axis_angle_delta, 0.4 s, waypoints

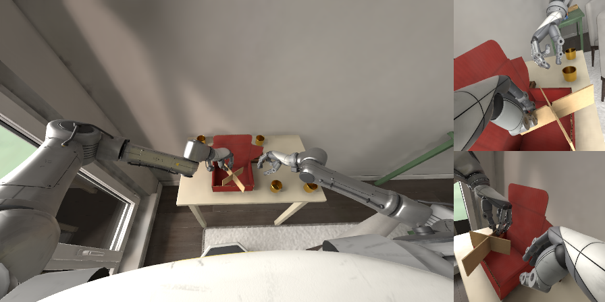R 484 -224 155, -12 45 -88, 91 41 9, 22, tips 15 32 134, 26 70 135, 7 69 135, -11 43 71. L 520 -54 142, -12 -16 -98, -55 83 -7, 0, tips 17 -42 134, 26 -56 136, 7 -58 136, -11 -47 60. Base. Head -6 53. Camera 130 -10 799, 60 -6 -80, -10 -99 0

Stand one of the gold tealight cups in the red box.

right position: -2.6 -9.3 -2.0; rotation: -0.77 -0.53 0.36 12.9; gripper: 2.1; thumb: -0.1 0.0 0.0; index: 0.0 0.0 0.0; middle: 0.0 0.0 0.0; ring: 0.0 0.1 -0.1
left position: 0.4 0.5 -0.2; rotation: -0.02 -0.05 1.00 17.1; thumb: 0.0 -1.4 -0.5; index: -0.2 0.8 -0.4; middle: 0.0 0.5 -0.3; ring: 0.0 0.0 0.0
base: 0.0 0.0 0.0
